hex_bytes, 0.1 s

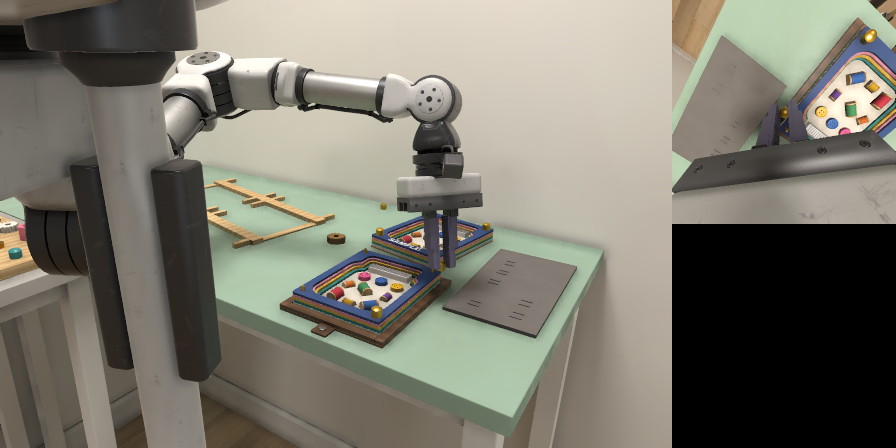R 155 306 684, 7 96 -26, -96 0 -27, 13. Base. Camera 371, 0 35 94, 100 -1 0

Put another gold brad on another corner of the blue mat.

7A67E37EE8167EF784EFD800800800
